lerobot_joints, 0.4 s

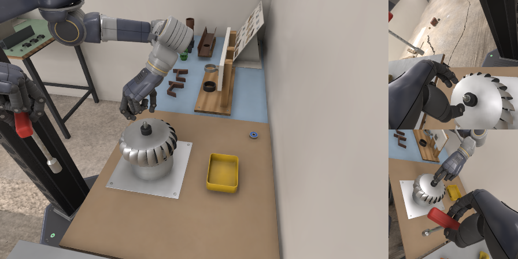R joints 57 93 -41 118 113 -93 10, 330 -130 386, 0 0 -100, 50 87 1, 16, tips 15 29 124, 24 61 125, 6 61 125, -10 43 56, -22 41 51. L joints 41 79 -70 91 116 -100 -70, 395 118 240, 0 0 -100, 58 81 0, 42, tips 15 -18 124, 24 -75 126, 6 -75 125, -10 -40 66, -22 -39 60. Torso joints 550. Base. Camera 768 -279 665, -33 65 -69, 89 45 0
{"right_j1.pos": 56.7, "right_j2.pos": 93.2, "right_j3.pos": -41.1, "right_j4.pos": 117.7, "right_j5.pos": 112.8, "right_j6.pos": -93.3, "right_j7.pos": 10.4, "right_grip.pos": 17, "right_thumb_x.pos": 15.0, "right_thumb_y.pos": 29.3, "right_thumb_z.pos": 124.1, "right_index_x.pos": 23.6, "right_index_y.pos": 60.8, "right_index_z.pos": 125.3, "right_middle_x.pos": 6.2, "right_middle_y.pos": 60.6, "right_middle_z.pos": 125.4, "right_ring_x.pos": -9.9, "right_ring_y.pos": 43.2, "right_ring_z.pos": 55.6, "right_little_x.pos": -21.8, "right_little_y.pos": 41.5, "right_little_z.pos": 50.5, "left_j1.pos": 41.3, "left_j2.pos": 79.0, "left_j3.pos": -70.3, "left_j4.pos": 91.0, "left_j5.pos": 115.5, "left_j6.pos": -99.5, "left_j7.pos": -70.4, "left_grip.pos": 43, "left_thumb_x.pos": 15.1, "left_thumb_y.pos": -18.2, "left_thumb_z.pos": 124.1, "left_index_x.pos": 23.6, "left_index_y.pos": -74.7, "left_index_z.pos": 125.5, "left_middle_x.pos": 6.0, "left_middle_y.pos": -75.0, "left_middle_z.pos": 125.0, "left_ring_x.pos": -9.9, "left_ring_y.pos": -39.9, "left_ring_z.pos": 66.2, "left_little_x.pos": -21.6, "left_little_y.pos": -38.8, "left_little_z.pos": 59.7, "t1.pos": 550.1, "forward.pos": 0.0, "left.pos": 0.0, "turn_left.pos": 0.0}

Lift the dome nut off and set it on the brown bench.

{"right_j1.pos": 57.9, "right_j2.pos": 92.3, "right_j3.pos": -40.6, "right_j4.pos": 117.7, "right_j5.pos": 113.4, "right_j6.pos": -94.3, "right_j7.pos": 9.2, "right_grip.pos": 2, "right_thumb_x.pos": 18.0, "right_thumb_y.pos": 54.5, "right_thumb_z.pos": 115.1, "right_index_x.pos": 21.7, "right_index_y.pos": 48.8, "right_index_z.pos": 121.2, "right_middle_x.pos": 5.5, "right_middle_y.pos": 47.7, "right_middle_z.pos": 119.4, "right_ring_x.pos": -10.0, "right_ring_y.pos": 43.5, "right_ring_z.pos": 55.5, "right_little_x.pos": -21.4, "right_little_y.pos": 41.5, "right_little_z.pos": 50.5, "left_j1.pos": 41.4, "left_j2.pos": 78.9, "left_j3.pos": -70.4, "left_j4.pos": 91.0, "left_j5.pos": 115.4, "left_j6.pos": -99.4, "left_j7.pos": -70.4, "left_grip.pos": 43, "left_thumb_x.pos": 15.3, "left_thumb_y.pos": -18.0, "left_thumb_z.pos": 124.1, "left_index_x.pos": 23.6, "left_index_y.pos": -74.8, "left_index_z.pos": 125.5, "left_middle_x.pos": 6.8, "left_middle_y.pos": -74.8, "left_middle_z.pos": 125.0, "left_ring_x.pos": -9.9, "left_ring_y.pos": -40.0, "left_ring_z.pos": 66.0, "left_little_x.pos": -21.3, "left_little_y.pos": -38.8, "left_little_z.pos": 59.0, "t1.pos": 551.1, "forward.pos": 0.0, "left.pos": 0.0, "turn_left.pos": 0.0}
